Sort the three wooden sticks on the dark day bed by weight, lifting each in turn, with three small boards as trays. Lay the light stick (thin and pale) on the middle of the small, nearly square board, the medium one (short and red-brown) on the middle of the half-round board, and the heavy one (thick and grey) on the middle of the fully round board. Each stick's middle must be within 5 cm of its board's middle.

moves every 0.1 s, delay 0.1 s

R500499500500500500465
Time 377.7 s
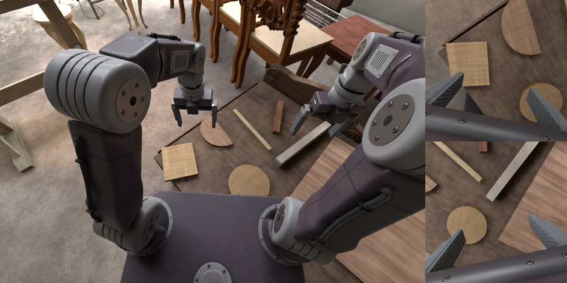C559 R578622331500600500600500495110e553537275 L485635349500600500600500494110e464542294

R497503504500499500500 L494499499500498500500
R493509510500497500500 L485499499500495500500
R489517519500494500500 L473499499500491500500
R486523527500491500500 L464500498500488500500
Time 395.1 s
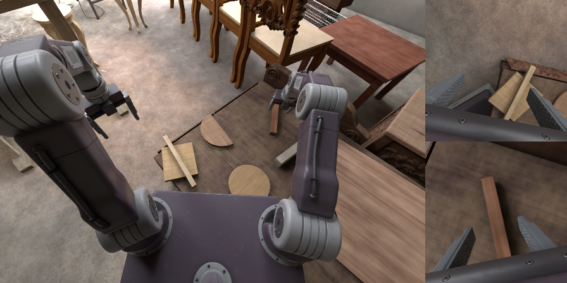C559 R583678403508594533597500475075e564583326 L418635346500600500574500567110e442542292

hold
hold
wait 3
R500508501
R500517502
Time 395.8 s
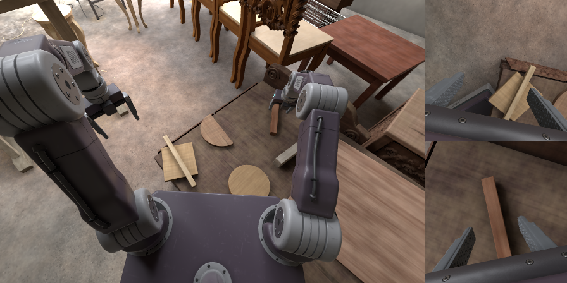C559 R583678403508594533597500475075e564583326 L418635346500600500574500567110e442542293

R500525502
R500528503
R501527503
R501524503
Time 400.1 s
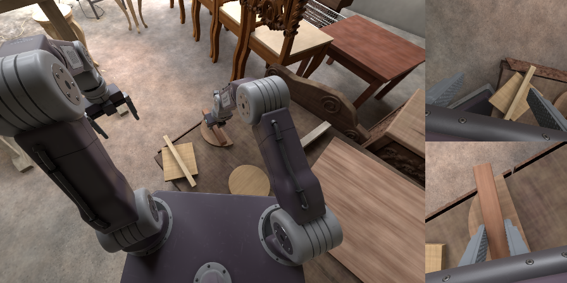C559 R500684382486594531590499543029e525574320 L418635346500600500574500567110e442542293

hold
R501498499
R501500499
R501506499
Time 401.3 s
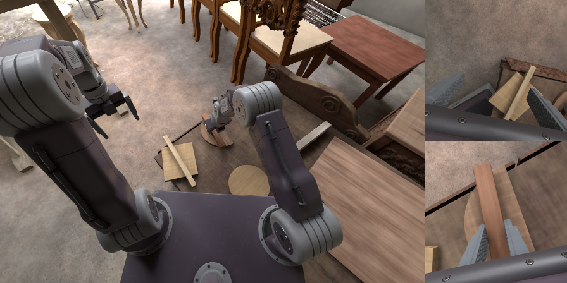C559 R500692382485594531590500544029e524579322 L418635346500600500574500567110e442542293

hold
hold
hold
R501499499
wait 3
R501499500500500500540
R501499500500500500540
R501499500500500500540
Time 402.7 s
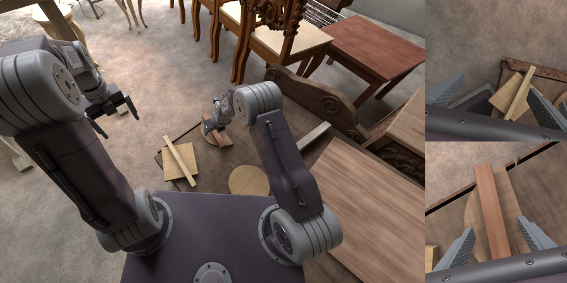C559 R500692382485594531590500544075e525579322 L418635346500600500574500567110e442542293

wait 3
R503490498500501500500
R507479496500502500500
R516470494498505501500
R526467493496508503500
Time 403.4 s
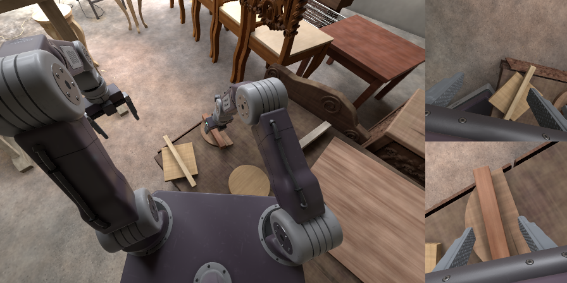C559 R502686381485594531591501542075e526575321 L418635346500600500574500567110e442542293

R536469492494511504500
R543473491493514504500
R548477490492516504500
R550481490491517504500
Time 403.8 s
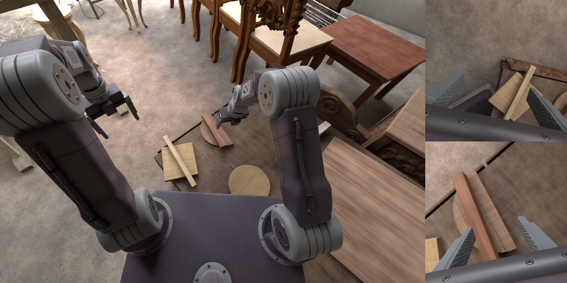C559 R518674378485595526596509525075e535564317 L418635346500600500574500567110e442542293

R550485491491517503500
R550488492492517503500
R550490492492517502500
R550492492491517502500
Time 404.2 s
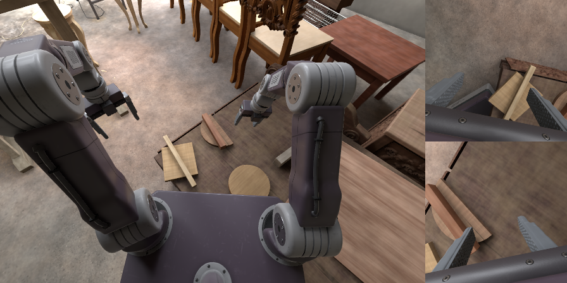C559 R539668374484597518599516499075e547560314 L418635346500600500574500567110e442542293

R550494492491517502500
R550496492492517501500
R549497492492517501500
R549498492492517501500
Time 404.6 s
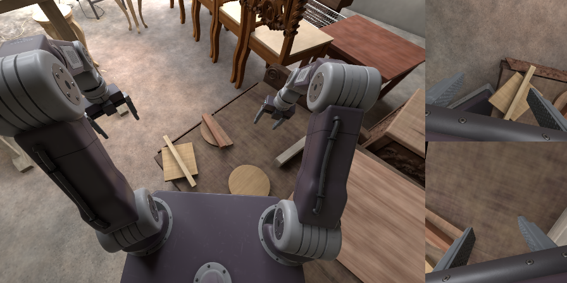C559 R559665371485598510595517472075e558560314 L418635346500600500574500567110e442542293

R549499492492517500500
R548501492492517499500
R548502493492517499500
R548504493492517499500
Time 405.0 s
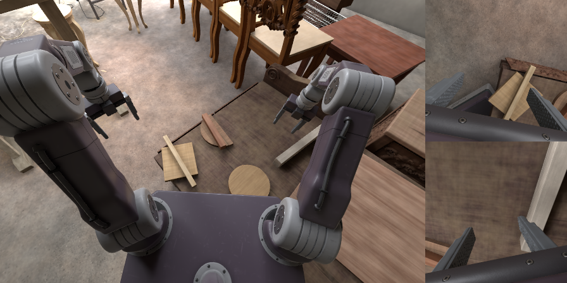C559 R580665368485599502584513448075e568565315 L418635346500600500574500567110e442542293

R548507493492517499500
R547509493492517499500
R543512493493516498500
R537516494494513498500
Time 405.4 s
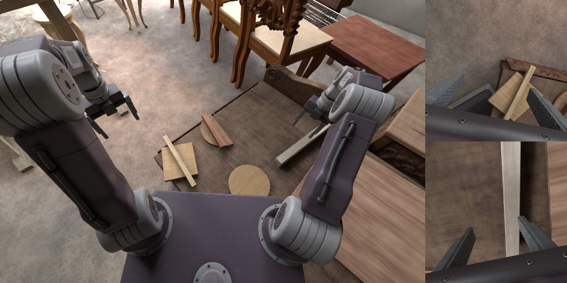C559 R600669365485599493568505427075e579577317 L418635346500600500574500567110e442542293

R525518496496509498500
R514517497498505499500
R505510499500502499500
R501503500
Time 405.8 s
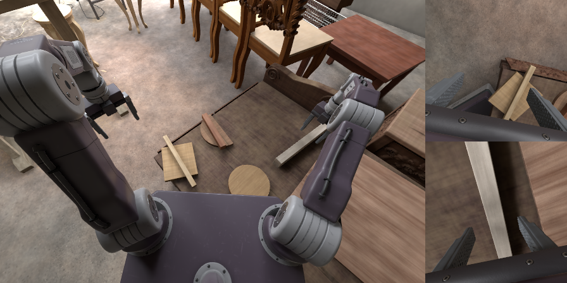C559 R610676363485598490559500419075e586591319 L418635346500600500574500567110e442542293

hold
hold
hold
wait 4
R499507499
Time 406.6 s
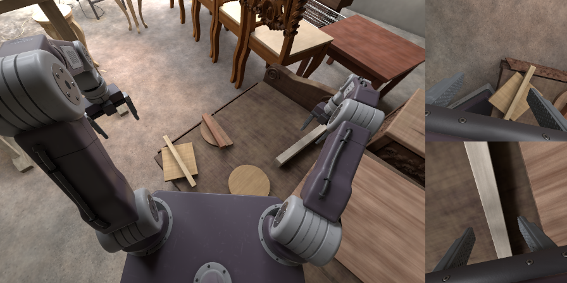C559 R610676363486599490559500419075e586591319 L418635346500600500574500567110e442542293

R498517499
R497525499
R497529498
R498528498
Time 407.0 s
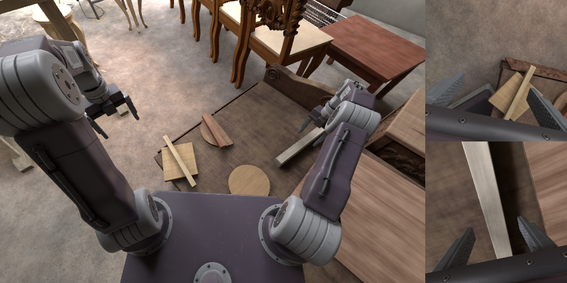C559 R609683363486598490559500419075e586594320 L418635346500600500574500567110e442542293

R498524499
R498517499
R499511499
R500505499
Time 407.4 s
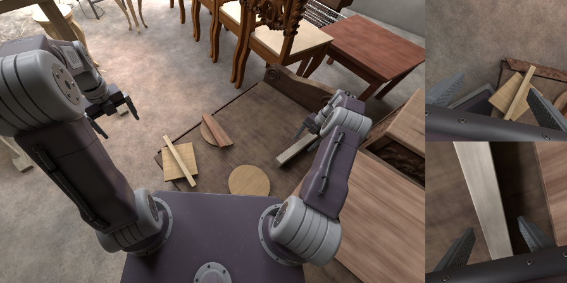C559 R608694362486598490559500419075e586600320 L418635346500600500574500567110e442542293

hold
hold
R500499500500500500460
R500499500500500500460
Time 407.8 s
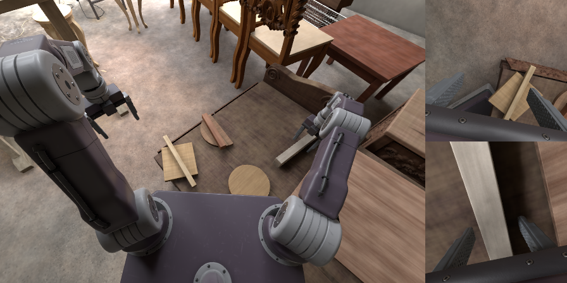C559 R608695362486599490559500419075e586601321 L418635346500600500574500567110e442542293

R500499500500500500460
R500499500500500500460
R499499500500500500465
hold
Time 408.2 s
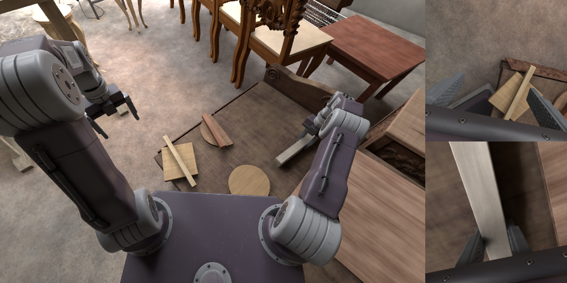C559 R608695362486598490559500419035e586601321 L418635346500600500574500567110e442542293

hold
R500499499
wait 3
R498492499
R494484498500499500500
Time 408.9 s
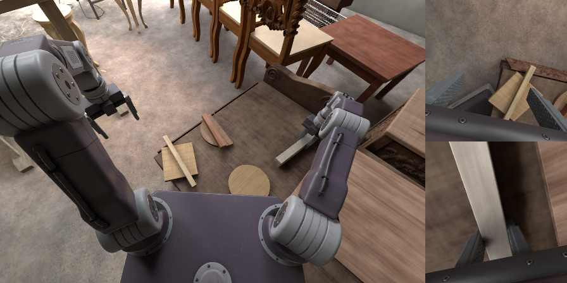C559 R608695362486598490559500419035e586601321 L418635346500600500574500567110e442542293

R485476495500497500500
R475472489500494500500
R464473484500492500500
R457477480500490500500
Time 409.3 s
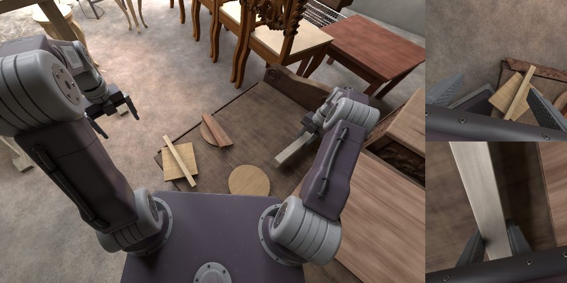C559 R603687360487599490563500422035e584588320 L418635345500600500574500568110e443542291

R454482477499489501500
R453485475499488501500
R454488473499488501500
R454491471499488501500
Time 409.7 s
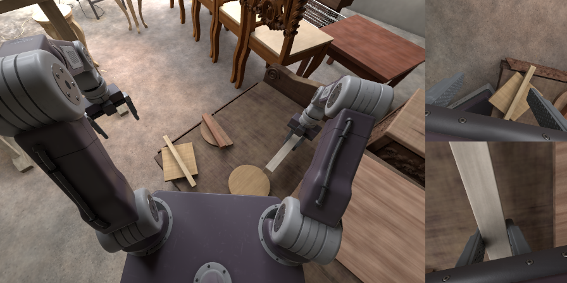C559 R584680351489599488574500433035e572569316 L418635346500600500574500567110e442542293

R455493469499488501500
R456495467499488501500
R458496466499488501500
R459498465499487501500
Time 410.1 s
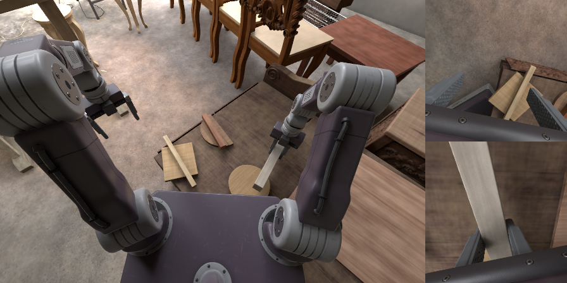C559 R564678338492599486585500447035e561559311 L418635346500600500574500567110e442542293

R460500464499487501500
R462502463499487501500
R467504465499488501500
R473507469499490501500
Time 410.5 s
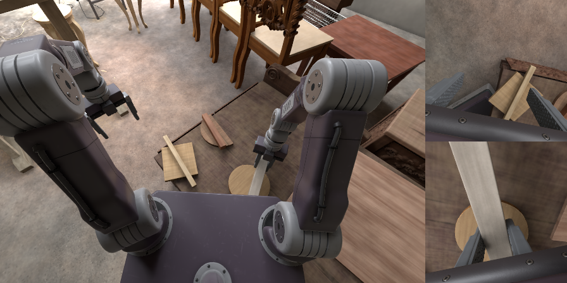C559 R548678323495599485593500464035e550553307 L418635346500600500574500567110e442542293

R482509478499493501500
R489509486499496501500
R495506493
hold
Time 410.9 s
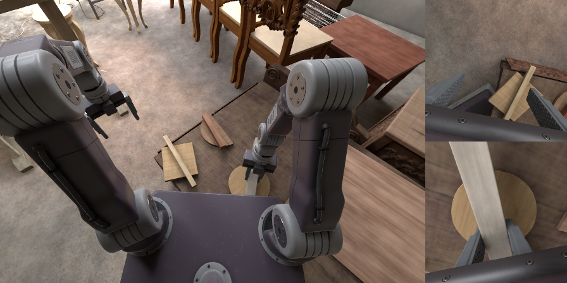C559 R539682313496599484597500475035e544554308 L418635346500600500574500567110e442542293

R500499500
hold
hold
hold
R500506500
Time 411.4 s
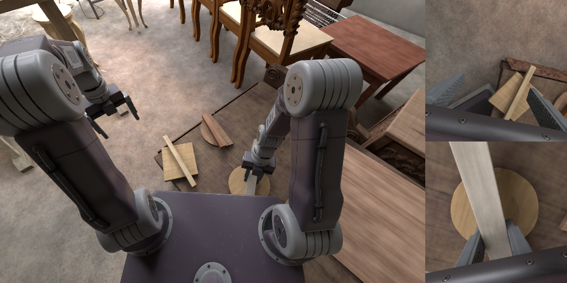C559 R539683313496598483597500475035e543554308 L418635346500600500574500567110e442542293

R500514500
R501515499
R501511499
R501506500
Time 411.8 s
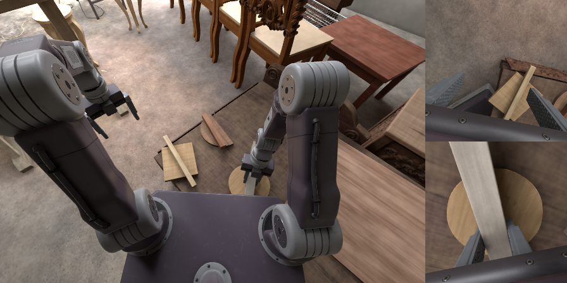C559 R539689313496598483597500475035e543558312 L418635346500600500574500567110e442542293

R500504499
hold
hold
hold
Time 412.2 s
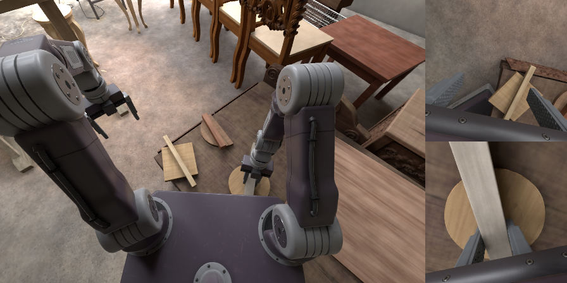C559 R539691313496598483597500475035e543561315 L418635346500600500574500567110e442542293

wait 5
R500500499500499500540
hold
R500500499500500500500
hold
hold
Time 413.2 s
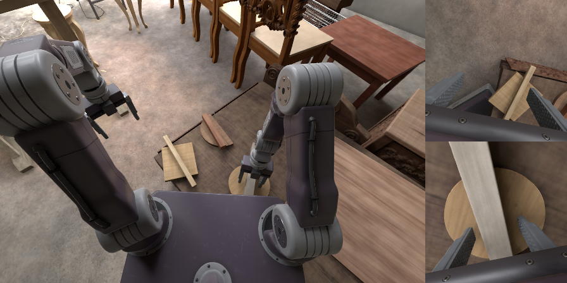C559 R539691313496598483597500475075e543561315 L418635346500600500574500567110e442542293

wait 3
R501490500
R501480501
R501469502
R501462503
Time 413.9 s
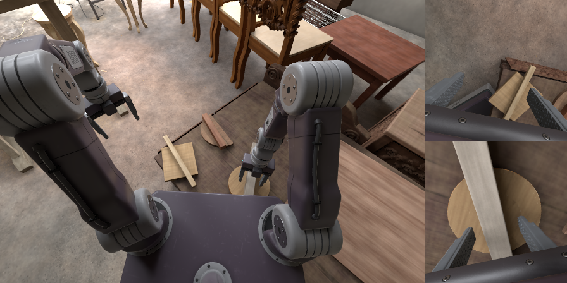C559 R539685313496599483597500475075e543557312 L418635346500600500574500567110e442542293

R501456503
R501454503
R501458502
R501464502
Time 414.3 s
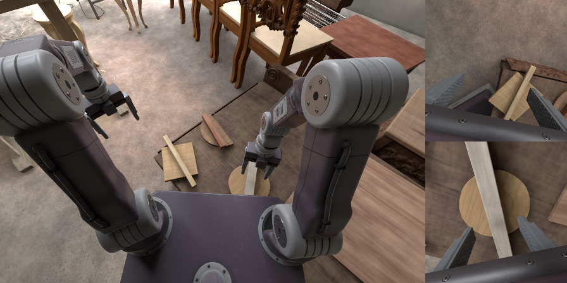C559 R539667314496599484597500475075e545545296 L418635346500600500574500567110e442542293

R501472502
R500480501
R500490500
hold
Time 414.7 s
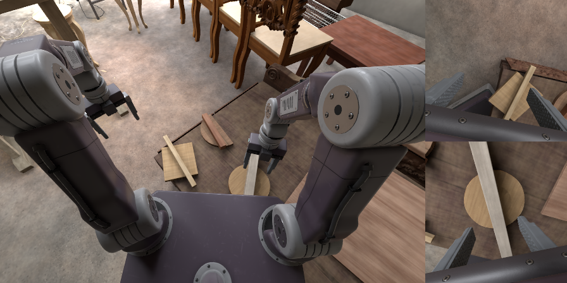C559 R540656315496599484597500475075e546540286 L418635346500600500574500567110e442542293

hold
hold
hold
hold
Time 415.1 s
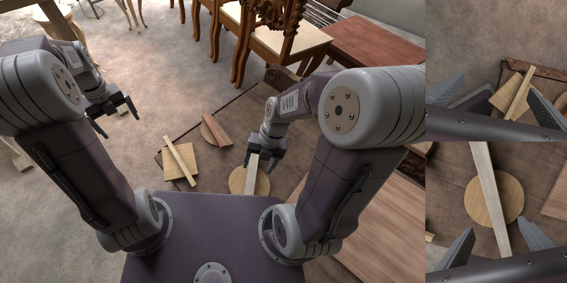C559 R540656315496598483597500475075e546540285 L418635346500600500574500567110e442542293

hold
hold
hold
hold
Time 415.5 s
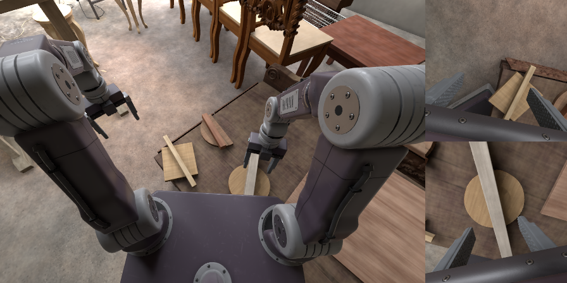C559 R540656315496598483597500475075e546540285 L418635346500600500574500567110e442542293

done
